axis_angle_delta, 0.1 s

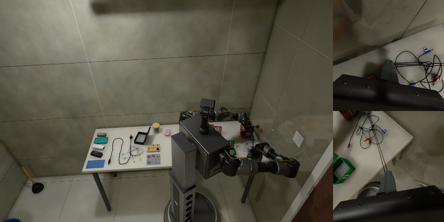R 506 -126 886, 40 25 -88, 54 -84 0, 0. L 742 82 817, 24 -46 -86, -88 -48 0, 0. Base. Camera -630 -816 2318, 35 71 -61, 88 -47 -4

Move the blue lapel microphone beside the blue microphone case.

right position: 0.0 0.0 -0.1; rotation: -0.59 0.80 0.12 0.2; gripper: 0.0
left position: 0.0 0.0 0.0
base: 0.0 0.0 0.0
